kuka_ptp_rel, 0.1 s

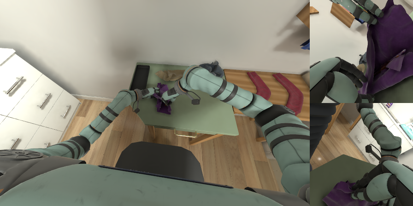R joints 56 38 -53 110 101 -85 -2, 391 -17 857, 1 -7 -100, -14 99 -7, 0, tips 13 33 106, 19 42 106, 4 39 106. L joints 16 24 -24 103 73 -42 -31, 478 57 789, 35 -42 -84, -46 70 -54, 24, tips 13 -21 104, 18 -58 105, 3 -57 105. Torso joints 228. Base. Camera 138 10 1332, 46 8 -88, 13 -99 -2

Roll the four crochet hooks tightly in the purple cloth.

L: GRIP(21.8)
L: SET_thumb({thumb_x -0.1, thumb_y -1.8, thumb_z -0.1})
L: SET_index({index_x 0.5, index_y 2.3, index_z -0.1})
L: SET_middle({middle_x 0.0, middle_y 2.5, middle_z 0.0})
